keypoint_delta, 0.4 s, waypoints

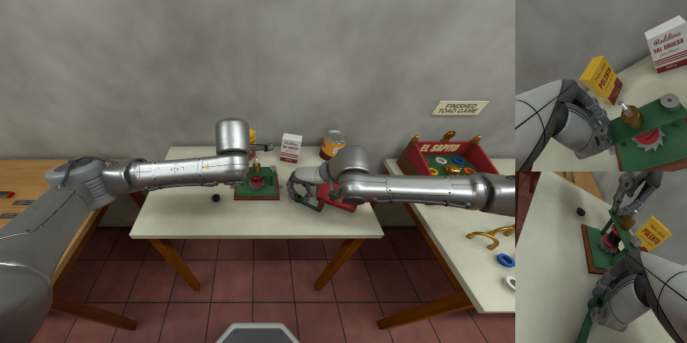R 142 556 414, 0 100 0, -83 0 56, 16, tips 16 34 134, 25 67 136, 7 66 135, -11 43 69. L -58 474 474, 0 100 0, 17 0 -99, 13, tips 16 -35 134, 26 -63 136, 7 -66 134, -11 -43 68. Base. Head 0 46. Camera 1342, 0 72 69, 100 0 0

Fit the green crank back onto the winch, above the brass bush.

R500501500487499509513499491t502522492i498487496m499488495r500500496 L499500500491500513509500487t503477492i497513495m500509497r500499495 B500500500
